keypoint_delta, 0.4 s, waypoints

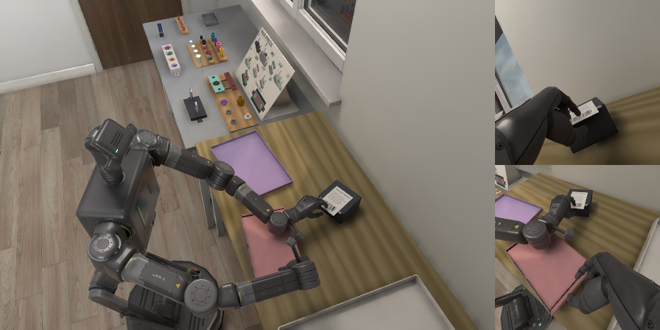R 103 1242 595, -58 78 23, 73 37 57, 18, tips 15 24 124, 15 70 125, 6 43 75, -10 40 66, -21 39 60. L 277 1324 881, 68 67 29, -51 72 -48, 11, tips 15 -28 125, 15 -65 125, 6 -44 75, -10 -40 66, -22 -39 59. Base. Camera 2304, -2 76 65, 100 2 0

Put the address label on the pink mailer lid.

R500500500497499498503502503t500500500i499500500m500500500r500500500l500500500 L516504516504493503495507494t500493500i501507500m500500500r500500500l500500500 B500500500
